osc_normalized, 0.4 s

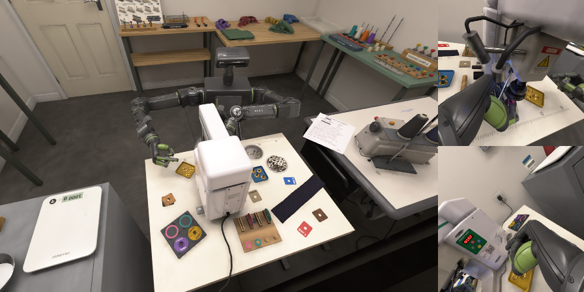R 584 -289 856, 35 92 -18, 94 -35 0, 0, tips 21 44 80, 17 48 125, 6 44 74, -10 40 66, -22 39 60. L 513 -144 819, 17 -75 -63, -98 -21 -2, 6, tips 18 -31 107, 18 -61 108, 6 -44 69, -10 -41 61, -21 -40 55. Base. Camera 1121 -182 1515, -67 9 -73, 9 100 4

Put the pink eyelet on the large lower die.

[0.000, 0.000, 0.000, 0.000, 0.000, 0.000, 1.00, 0.000, 0.000, 0.000, 0.000, 0.000, 0.000, 0.000, 0.000, 0.000, 0.000, 0.000, 0.000, 0.000, 0.000, 0.000, 0.000, 0.000, 0.000, 0.000, 0.000, 0.000, 0.84, 0.000, 0.019, 0.009, -0.002, -0.027, 0.006, 0.000, 0.000, 0.000, 0.000, 0.000, 0.000, 0.000, 0.000, 0.000, 0.000, 0.000, 0.000]
